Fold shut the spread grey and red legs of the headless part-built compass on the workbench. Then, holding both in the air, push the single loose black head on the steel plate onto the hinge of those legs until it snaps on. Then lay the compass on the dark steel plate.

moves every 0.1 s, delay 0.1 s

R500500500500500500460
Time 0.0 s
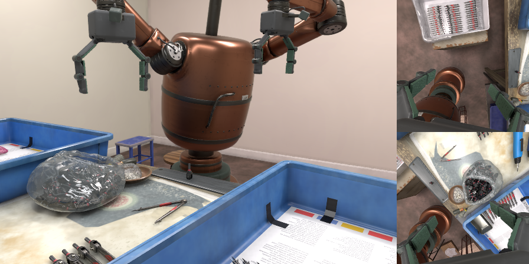C513 R449515436500600500419500441138e409430514 L560505492500600500419500441138e625453552

R501501499500502500460
R503502497500504500460
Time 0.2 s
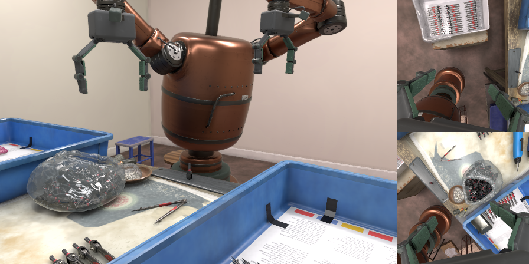C513 R449515436500600500419500441138e409430514 L560505492500600500419500441138e625453552

R507505492500509500460
R512509486500514500460
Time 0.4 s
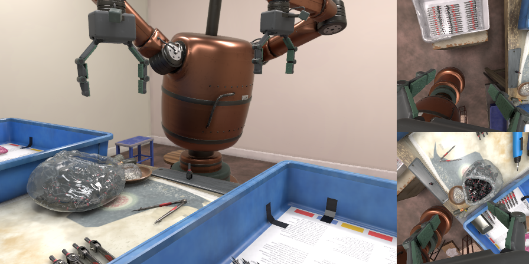C513 R450516435500600500418500443124e410430513 L560505492500600500419500441138e625453552

R516513481500519500460
R519515478500522500461
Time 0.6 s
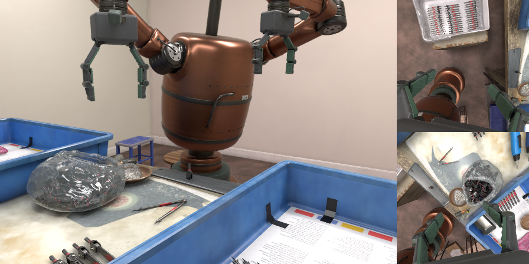C513 R452517433500600500414500450106e410431511 L560505492500600500419500441138e625453552

R520516476500524500500
R521516476499525500500 L500499501
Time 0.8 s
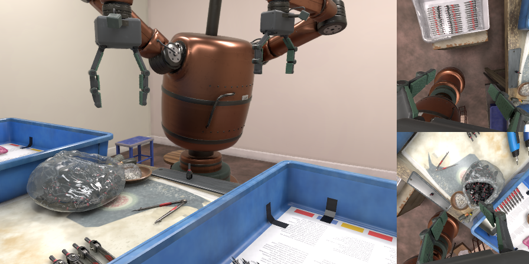C513 R455520429500600501408500461088e410434506 L560505492500600500419500441138e625453552

R520516477499524500500e500531469
R517514479499522500500e502527474
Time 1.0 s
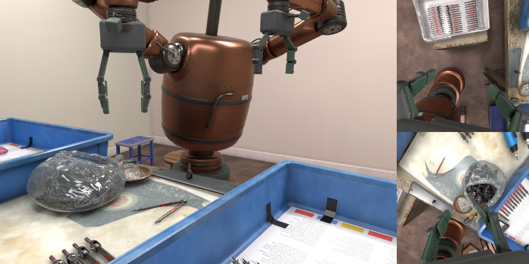C513 R458522426499600501404499474071e410439500 L560505492500600500419500441138e625453552

R516513480499521499500e510514479
R516513479499522499500
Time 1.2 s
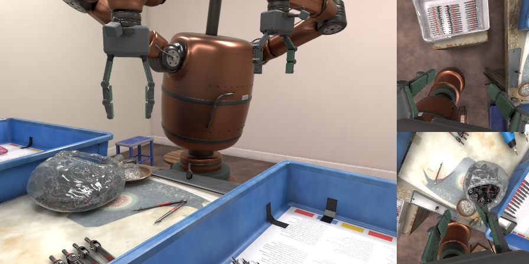C513 R461525422499600501401499486072e411444496 L560505492500600500419500441138e625453552

R519514477499523499500
R521516476499524500500
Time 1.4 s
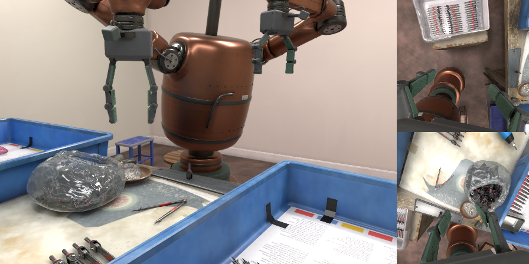C513 R463526419500600500400500498072e413445493 L560505492500600500419500441138e625453552

R522517476500524500500
R522518475500525499500
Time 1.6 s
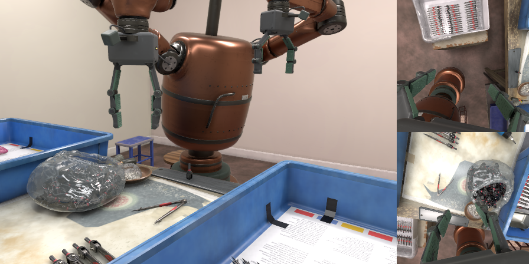C513 R466529415499600500401499511072e420441490 L560505492500600500419500441138e625453552

R521518475499525499500e540498481
R521518475499525499500e536505480
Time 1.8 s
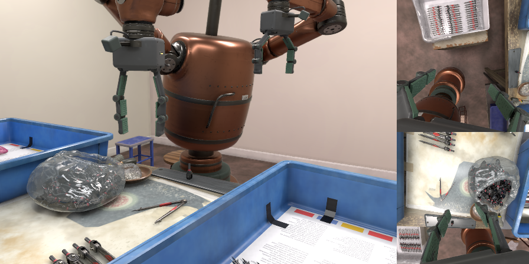C513 R470532411500600501403499525072e428439487 L560505492500600500419500441138e625453552

R521518476499525500500e531511480
R521520476499525500500e527517479
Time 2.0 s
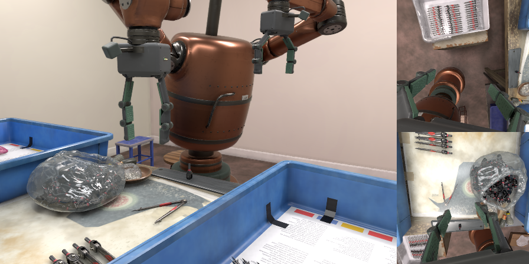C513 R472534408500600501406500535072e435439484 L560505492500600500419500441138e625453552

R521525476499525500500e526522478
R520534476499524500500e527526478
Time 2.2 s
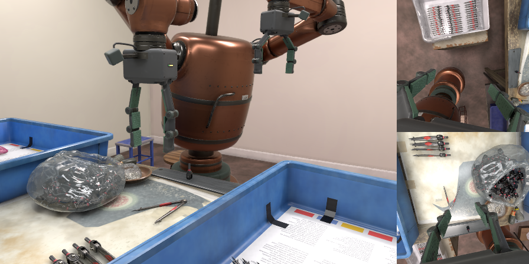C513 R477538403499600501414499550072e440442480 L560505492500600500419500441138e625453552

R519543477499523499500e530528478
R515548482499519499500
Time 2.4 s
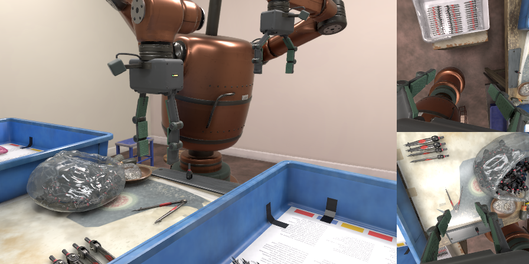C513 R480543399499600501421499561072e444445477 L560505492500600500419500441138e625453552

R511548488499513499500
R506539493499507500500
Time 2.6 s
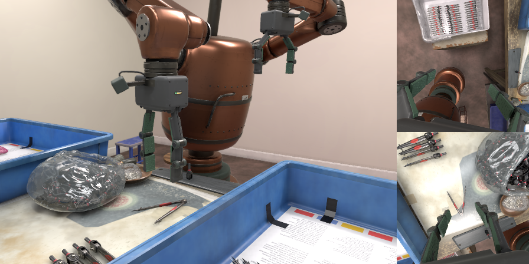C513 R482549397500600501427499568072e449450473 L560505492500600500419500441138e625453552

R503528497
R501516499
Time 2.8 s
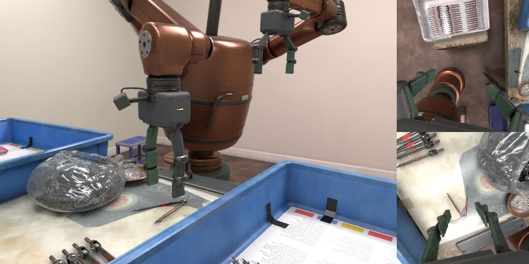C513 R483556395500600501430499572072e453454471 L560505492500600500419500441138e625453552

hold
hold
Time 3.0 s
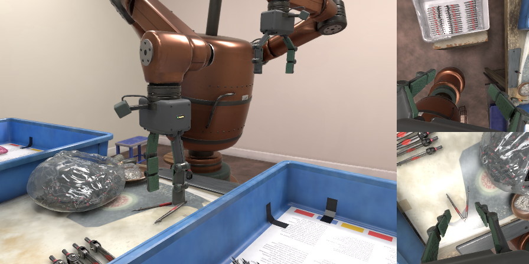C513 R483560395499600500431499572072e454455470 L560505492500600500419500441138e625453552

hold
hold
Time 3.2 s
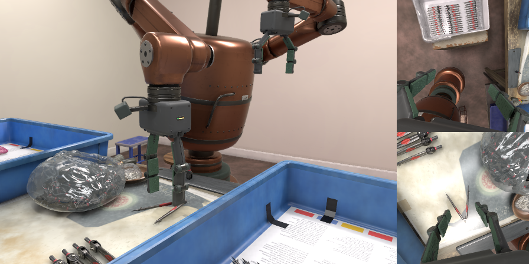C513 R483561395500600500431500572072e454455470 L560505492500600500419500441138e625453552

R500500500
R500501499500501500500
R499503498
R499505497
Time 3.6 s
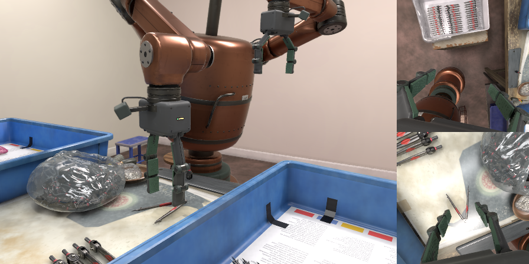C513 R483561395500600500431500572072e454456470 L560505492500600500419500441138e625453552

R499506496500501500500
R499506496
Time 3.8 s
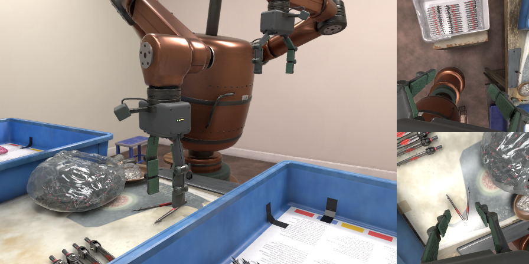C513 R483561394500600500432500573072e455456470 L560505492500600500419500441138e625453552

R500506497
R500507498
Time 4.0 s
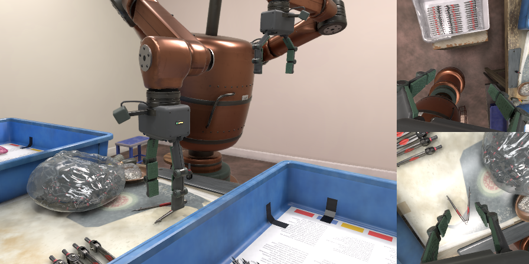C513 R483562394500600500432499573072e456457469 L560505492500600500419500441138e625453552

R500507500
R500507500
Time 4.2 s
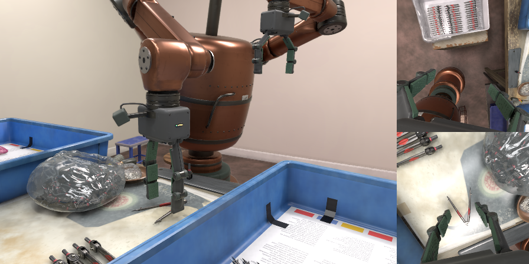C513 R483564393500600500432500573072e456458469 L560505492500600500419500441138e625453552

R500507500
R500507500
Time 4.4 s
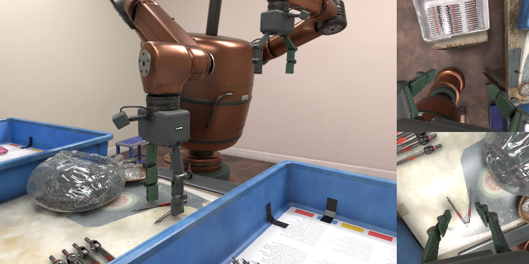C513 R483565393500600500432500573072e456459469 L560505492500600500419500441138e625453552

R500508500
R500507501
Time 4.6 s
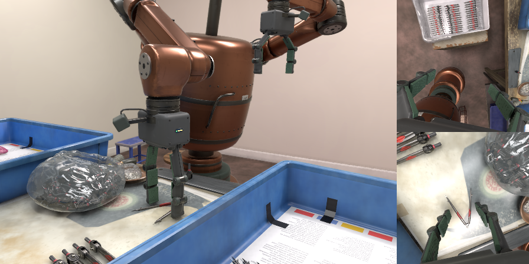C513 R483566393500600500432500573072e457459468 L560505492500600500419500441138e625453552

R500499501
hold
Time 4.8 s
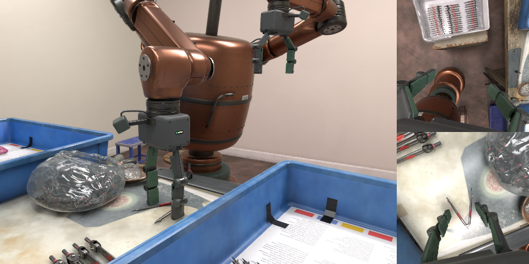C513 R483567393500600500432500573072e457460468 L560505492500600500419500441138e625453552

hold
hold
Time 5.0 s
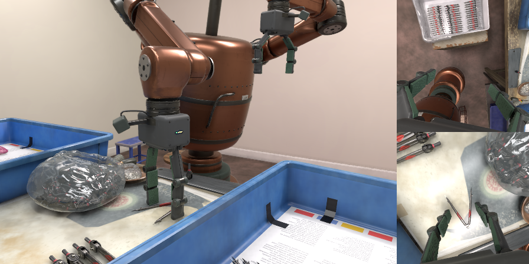C513 R483566393500600500432500573072e457460468 L560505492500600500419500441138e625453552

hold
hold
R500500500500500500460
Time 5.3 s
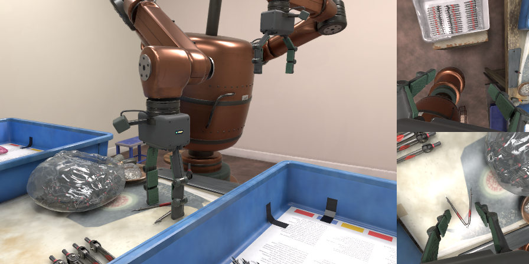C513 R483566393500600500432500573072e457460468 L560505492500600500419500441138e625453552

R500499500500500500460
R500499501500500500460
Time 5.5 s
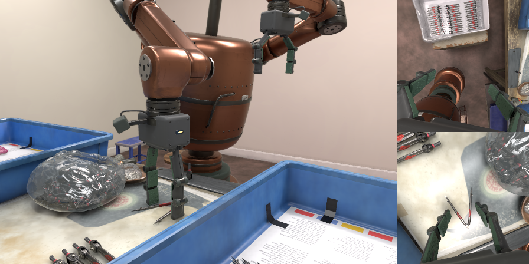C513 R483566393500600500432500573070e457460468 L560505492500600500419500441138e625453552

R499499501500500500460
R499500501500500500460
